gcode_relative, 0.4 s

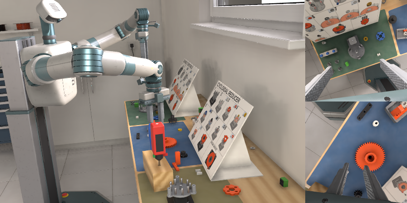R 582 -249 101, 0 1 -100, 77 63 0, 40. L 484 320 311, 0 0 -100, 1 -100 1, 128. Base. Camera 716 -1596 606, -10 96 -28, 99 9 -6

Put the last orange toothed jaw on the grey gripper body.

T1 G91 G1 X51.0 Y-89.7 Z5.3 A-0.2 B0.0 C-9.6 S39.9
T2 G91 G1 X0.0 Y-0.3 Z0.1
